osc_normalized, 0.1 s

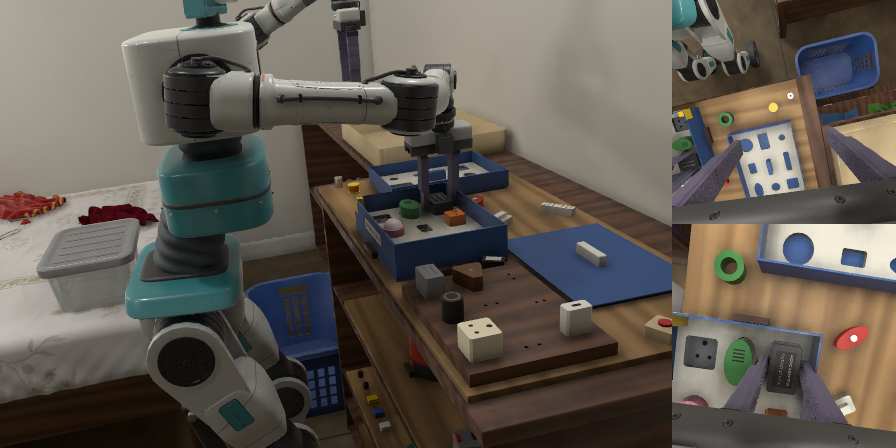R 481 61 61, -1 10 -99, 100 8 0, 48. L 369 392 290, 0 0 -100, 0 100 0, 128. Base. Camera 132 -1187 510, 10 93 -35, 99 -14 -10

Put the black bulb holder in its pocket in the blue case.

[0.000, 0.000, 0.047, 0.000, 0.000, 0.000, 0.12, 0.000, 0.000, 0.000, 0.000, 0.000, 0.000, -1.00, 0.000, 0.000, 0.000]
